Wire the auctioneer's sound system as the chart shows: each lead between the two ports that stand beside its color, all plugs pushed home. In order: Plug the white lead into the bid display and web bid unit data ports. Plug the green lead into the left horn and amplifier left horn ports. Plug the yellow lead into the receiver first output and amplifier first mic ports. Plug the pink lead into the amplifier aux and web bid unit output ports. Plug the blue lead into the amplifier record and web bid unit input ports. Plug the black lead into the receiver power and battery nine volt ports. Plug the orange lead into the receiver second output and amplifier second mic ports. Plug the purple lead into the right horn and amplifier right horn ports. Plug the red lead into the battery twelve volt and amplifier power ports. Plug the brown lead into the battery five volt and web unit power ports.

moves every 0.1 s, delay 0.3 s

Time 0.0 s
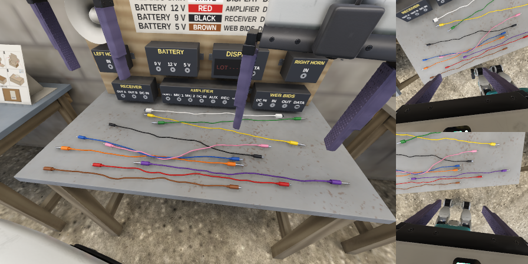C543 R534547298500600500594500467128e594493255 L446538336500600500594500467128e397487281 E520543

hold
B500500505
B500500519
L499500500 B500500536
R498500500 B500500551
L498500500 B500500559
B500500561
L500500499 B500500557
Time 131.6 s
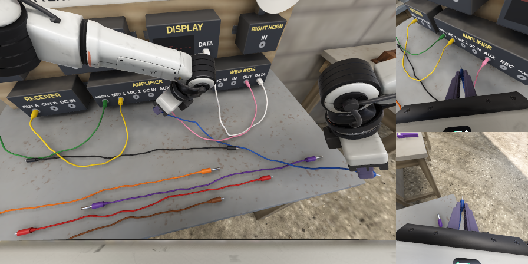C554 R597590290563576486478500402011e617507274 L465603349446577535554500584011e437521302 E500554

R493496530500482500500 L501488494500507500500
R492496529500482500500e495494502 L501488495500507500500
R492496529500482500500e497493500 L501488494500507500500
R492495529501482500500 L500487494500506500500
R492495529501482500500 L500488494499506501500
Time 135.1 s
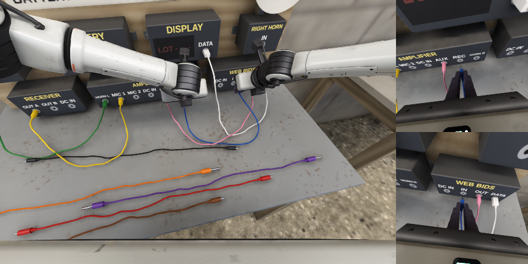C554 R539607381486576563597499522011e600523294 L484608368486577562598500522011e431522302 E500554

hold
R500500503 L499499503
R499500506 L498499507
R497501507500500501500 L497499509
R497500508 L497499509
R498500508 L498499509
R498499509 L499500508
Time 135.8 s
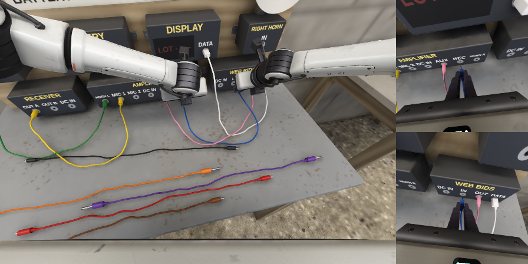C554 R539607382486577563597499522011e599524294 L484608370486577562597500522011e431523302 E500554

R498499512 L498501507
R498498514 L498501507
L499500506
L499500505501500500500
R497494514
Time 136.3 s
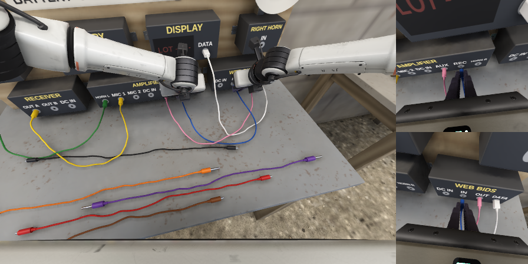C553 R538609385486578561598500522012e596524296 L482607374486577562597500522011e431524303 E500554

hold
R497494513
R498493511
R498493507
R500494501
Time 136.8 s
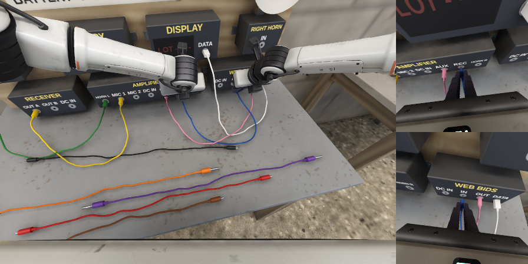C553 R538609385487579560598500522011e596524297 L482607375486577562597500522011e431524303 E500554

R501496495
R502500490
R502500492
R501500496
hold
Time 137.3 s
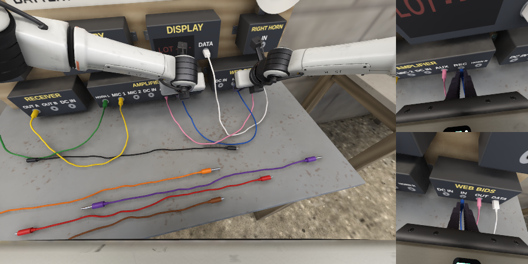C554 R539608383486576563598500522011e599524295 L483607375486577562598500522011e431524302 E500554

R500501500
hold
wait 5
R499501503
R498501507
R497500508499500500500
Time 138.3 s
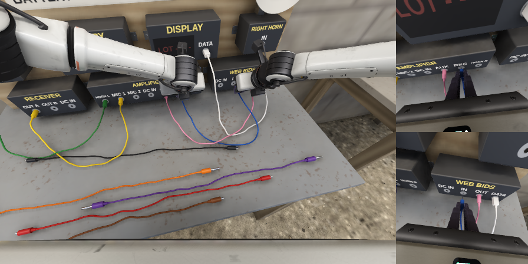C554 R539608381486576563597500522011e600524294 L482607375486577562598500522011e431524302 E500554

R497500508
R498500508
R499500508
R498499510
R498498512
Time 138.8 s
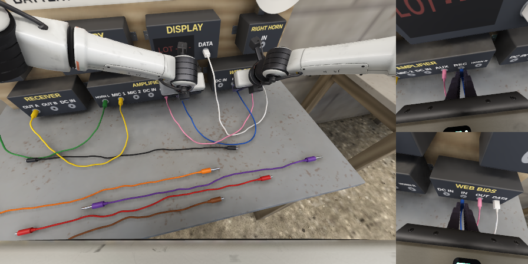C554 R538608384486577562598500522012e598524295 L482607375486577562598500522011e431524302 E500554

R498496512
hold
hold
R500493504
R501493497
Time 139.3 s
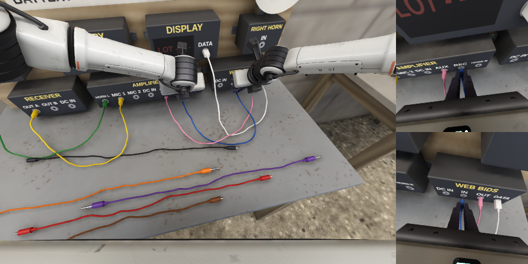C553 R538610385486579560598500522012e596525297 L482607375486577562597500522011e431524303 E500554

hold
R499500501
R498501506
R497500507
R498499509
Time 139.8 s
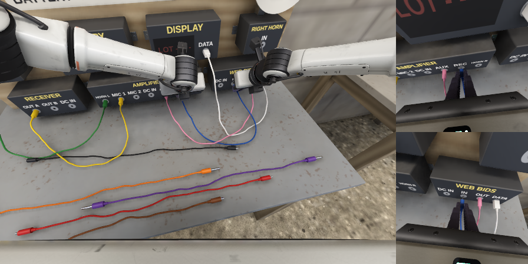C554 R538608384486577562598500522012e598524295 L483607375486577562598500522011e431524302 E500554

R498497511
R498496511
R498494510
hold
hold
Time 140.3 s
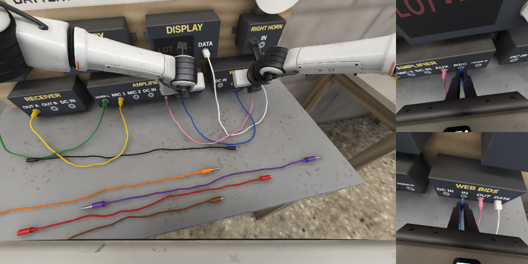C553 R538609385486579560597500522012e596525297 L482607375486577562597500522011e431524303 E500554

R500493502e503496498
R501493495e508494495
R503498495
R503501501
R501501506
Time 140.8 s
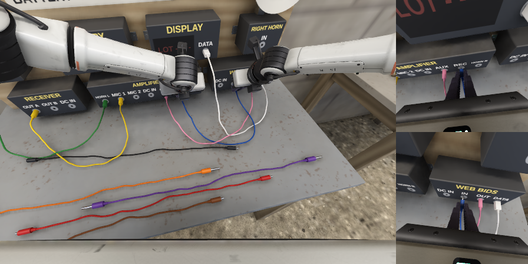C554 R538608385486577562598500522012e596524296 L483607375486577562598500522011e431524302 E500554

R499500507
R498500507
R499499508
R499498508
hold
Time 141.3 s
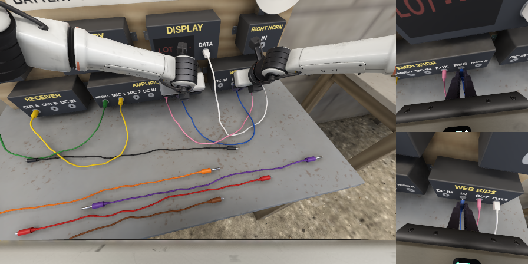C554 R538608385486577562598500522012e597524296 L482608375486577562598500522011e431524302 E500554

hold
R498496512503501500500 L498500507501500500500
R497495517504500501500 L497500512502500500500
R496494521504500501500 L496500517503500501500
R496492524505500501500 L495500520
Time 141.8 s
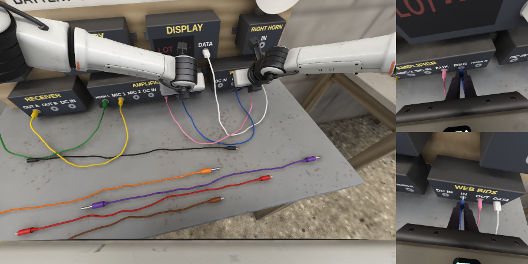C553 R538609386486578561598500522012e596525297 L482608375486577562598500522011e431524303 E500554

R496492522 L495500518
L496499516504500500500
hold
hold
R499498506 L497499512
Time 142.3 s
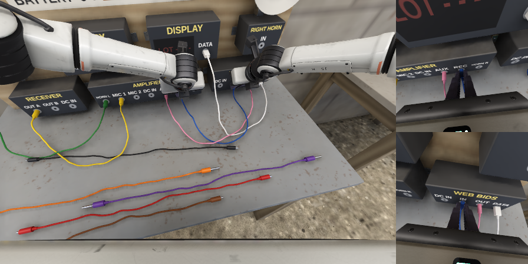C553 R537609391486576563598500522012e593526299 L482608378485577562598501522011e432525304 E500554

R500498500 L498499508503500500500
R501500491499500500500 L498499504502500499500
R503504482494500499500 L499499501
R504504478489500498500 L499499501501500500500
R503504477485500497500
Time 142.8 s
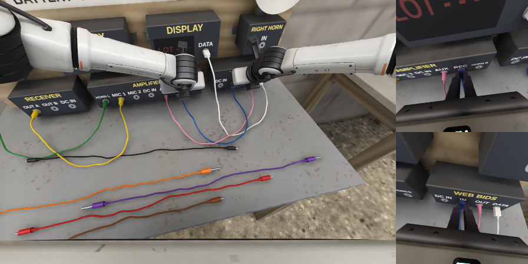C554 R537608389485575564598500522012e594526297 L482608376486577562597500522011e432524303 E500554

R502504479483500496500
R501504483482500496500
R500504485482500496500
R500504486483500496500
R500503487483500496500
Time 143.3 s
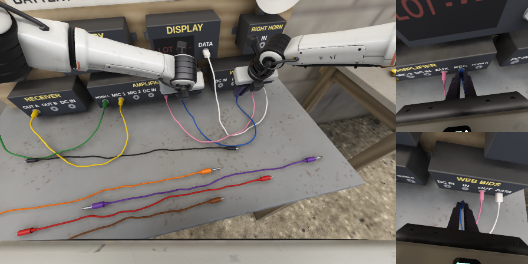C554 R539610378490589544598500522012e594522297 L482608376486577562598500522011e431524302 E500554

R500504487483500496500
R500505490488500497500
R500507494493500499500
R500508498497500499500
R500508499499501500518
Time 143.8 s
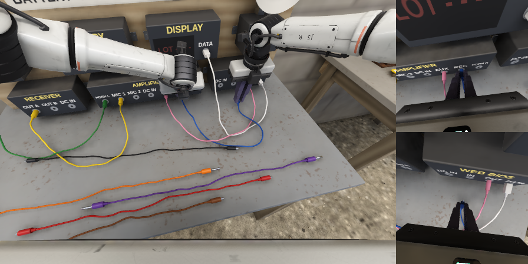C554 R539612370497599513597500522012e583525301 L482608376486577562598500522011e431524302 E500554

R500505500
R501503500500500500500
hold
hold
hold
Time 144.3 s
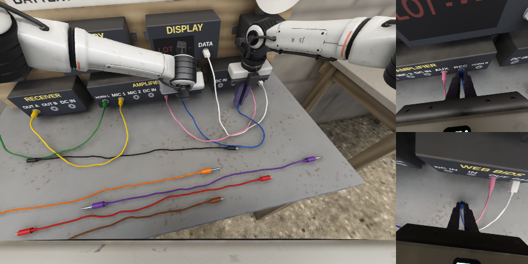C554 R539615369498600508598500522020e580528302 L482608376486577562598500522011e431524302 E500554

R500498501
R500495501503500500500
R500492500507500501500
R501488500511500502500e523481490
R501486500514500503500e526479488 Le503498500
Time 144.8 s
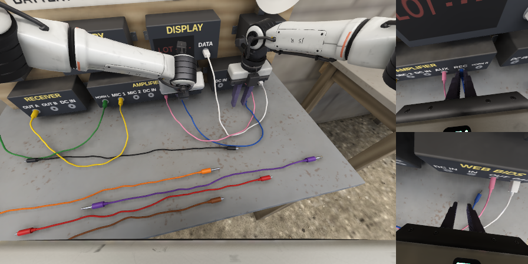C554 R539615370498599510598500522030e581528302 L482608376486577562598500522011e431524302 E500554

R500489500515500504500e526484487
R500493500515500504500e523487487
R500496500515500503500e519492489
R500497500515500503500e521501489
R500498499515500504500
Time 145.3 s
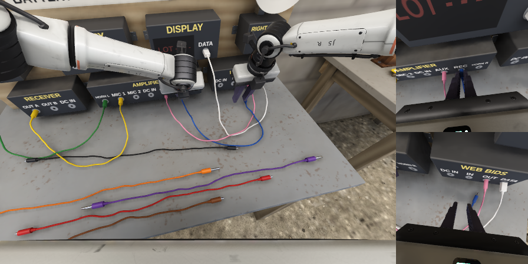C554 R540609370493594533598500522030e591520297 L482607376486577562598500522011e431523302 E500554

R500498499515500504500
R500497500512500502500
R500498500507500501500
R500499501504500501500
R500500501
